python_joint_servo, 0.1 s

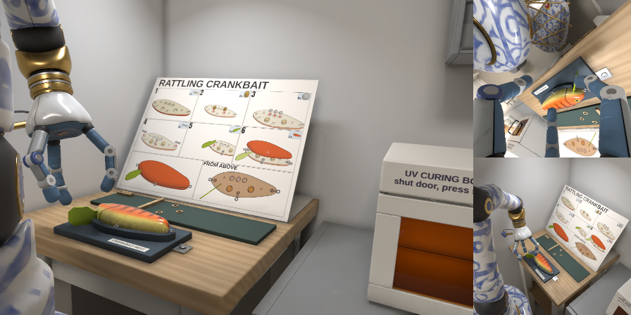R joints -13 11 -11 118 -11 72 35, 350 -37 78, -33 -22 -92, 85 -49 -19, 74, tips 0 -44 146, 40 26 147, -38 22 147. Torso joints 449. Camera -202 -135 229, 95 -26 -18, -26 -97 4
arm.servo_j([-0.221, 0.187, -0.187, 2.064, -0.189, 1.251, 0.609])
arm.gripper.move(0.074)
arm.move_thumb(0.000, -0.044, 0.146)
arm.move_index(0.040, 0.026, 0.147)
arm.move_middle(-0.038, 0.022, 0.147)
torso.move(0.449)

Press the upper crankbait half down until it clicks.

arm.servo_j([-0.196, -0.003, -0.191, 2.241, -0.267, 1.012, 0.401])
arm.gripper.move(0.073)
arm.move_index(0.039, 0.023, 0.147)
